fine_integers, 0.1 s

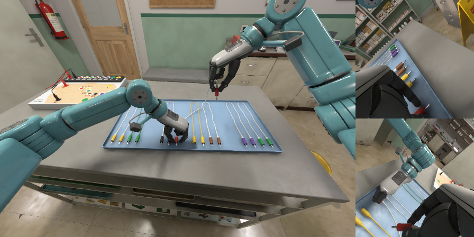R 561 -132 193, 0 3 -100, 1 100 3, 0, tips 16 37 124, 17 58 125, 7 45 63. L 477 3 19, 1 0 -100, 2 100 0, 7, tips 15 -31 124, 15 -62 126, 7 -43 74. Base. Head 0 43. Camera 202 0 389, 73 0 -68, 0 -100 0
56127,-13196,19330,-228,-31401,-471,0,1591,3680,12415,1742,5830,12513,662,4473,6278,47719,317,1922,351,31351,64,719,1524,-3062,12405,1524,-6223,12560,655,-4338,7447,0,0,0,7,7512

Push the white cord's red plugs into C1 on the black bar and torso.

56139,-13176,19337,-229,-31399,-471,0,1799,5119,11902,1893,4371,11930,660,4474,6267,47677,317,1823,365,31370,86,510,1524,-3262,12405,1624,-5923,12560,651,-4341,7461,-1,1,0,30,7495
